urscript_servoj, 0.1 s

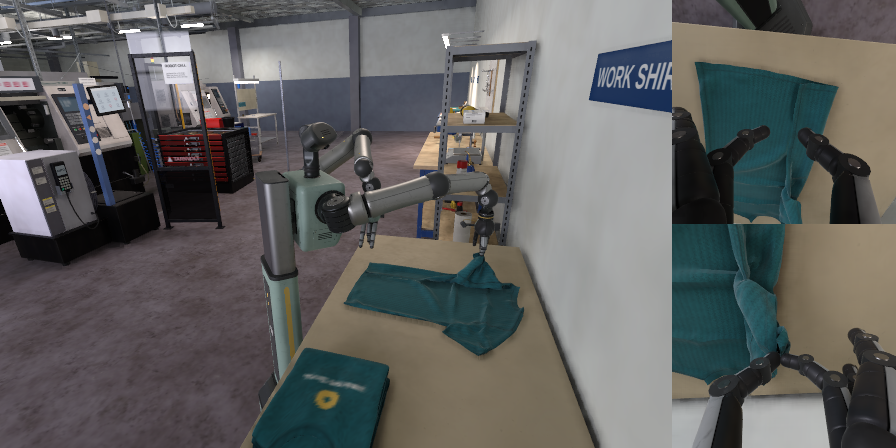R joints 107 19 -127 48 -77 32 66, 693 -291 144, 1 0 -100, 62 79 1, 0, tips 0 -12 143, 23 78 145, 0 3 141, -23 78 145. L joints 123 -3 -90 122 -69 26 91, 277 -83 204, 0 0 -100, 63 78 0, 32, tips 0 25 145, 23 -101 131, 0 -24 147, -23 -103 129. Torso joints 681. Base. Camera -370 -1327 822, 34 87 -36, 93 -38 -3
servoj([1.8754, 0.3371, -2.2127, 0.8452, -1.3426, 0.5622, 1.1476]) # right
rq_move(255) # right
set_thumb([0.000, -0.012, 0.143]) # right
set_index([0.023, 0.078, 0.145]) # right
set_middle([0.000, 0.003, 0.141]) # right
set_ring([-0.023, 0.078, 0.145]) # right
servoj([2.1391, -0.0490, -1.5755, 2.1376, -1.2119, 0.4514, 1.5852]) # left
rq_move(191) # left
set_thumb([0.000, 0.025, 0.145]) # left
set_index([0.023, -0.101, 0.131]) # left
set_middle([0.000, -0.024, 0.147]) # left
set_ring([-0.023, -0.103, 0.129]) # left
set_torso([0.681])
set_base([0.000, 0.000, 0.0000])

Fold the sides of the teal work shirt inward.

servoj([1.8676, 0.3101, -2.2217, 0.8085, -1.3383, 0.5763, 1.1376]) # right
set_thumb([0.000, 0.014, 0.128]) # right
set_middle([0.000, -0.027, 0.120]) # right
servoj([2.1392, -0.0505, -1.5752, 2.1367, -1.2118, 0.4515, 1.5858]) # left
set_index([0.023, -0.103, 0.128]) # left
set_base([0.000, 0.000, 0.0003])
